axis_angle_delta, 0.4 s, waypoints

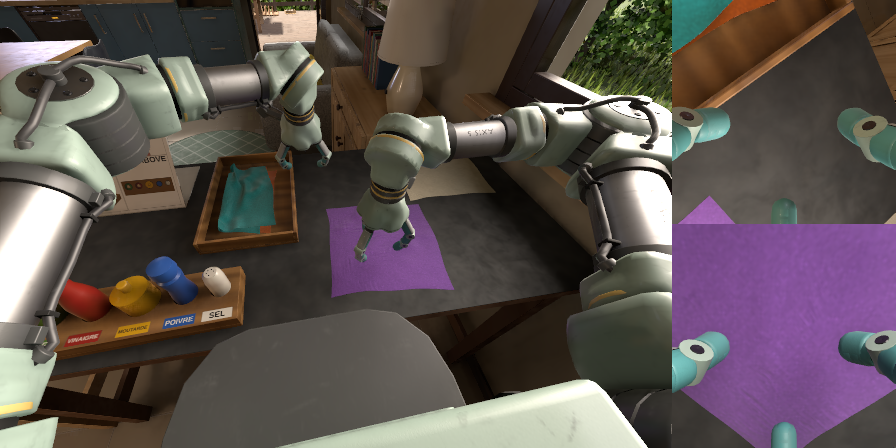R 409 -156 50, 5 0 -100, -98 -18 -5, 76, tips 0 -46 147, 40 23 146, -40 23 146. L 660 -29 122, 43 -1 -90, 90 -4 43, 75, tips 0 45 147, 40 -23 147, -40 -23 146. Base. Head -10 48. Camera 104 -15 475, 65 -12 -75, -17 -98 0

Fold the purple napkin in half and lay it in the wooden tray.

right position: -3.5 -2.7 -0.1; rotation: 0.03 -0.21 -0.98 13.3; thumb: 0.0 0.1 0.0; index: 0.0 0.0 0.0; middle: 0.0 0.0 0.0
left position: -6.7 -14.0 -4.0; rotation: -0.04 0.81 -0.59 5.2; gripper: 7.6; thumb: 0.0 0.0 0.0; index: 0.1 0.0 0.0; middle: 0.0 0.0 0.0
base: 0.0 0.0 0.0
head: -0.1 0.0
